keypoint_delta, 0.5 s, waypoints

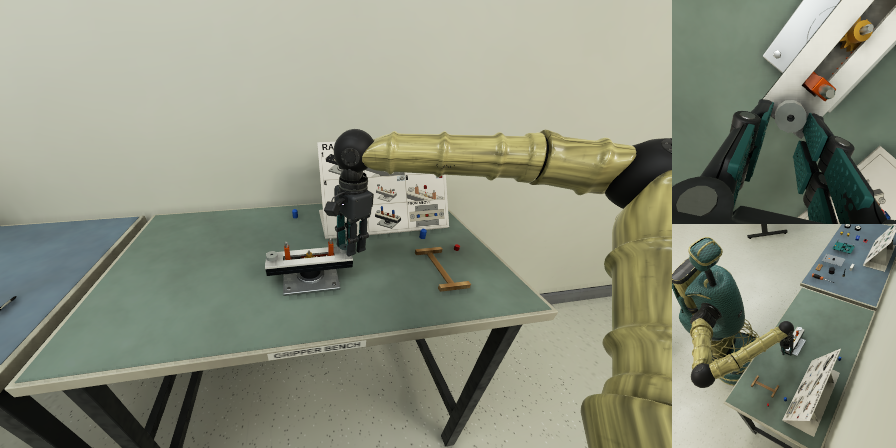R 38 393 545, 0 100 0, -52 0 85, 33. Head -14 32. Camera 487, 0 53 85, 100 0 0

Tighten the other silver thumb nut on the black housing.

R490500508524500525481501475
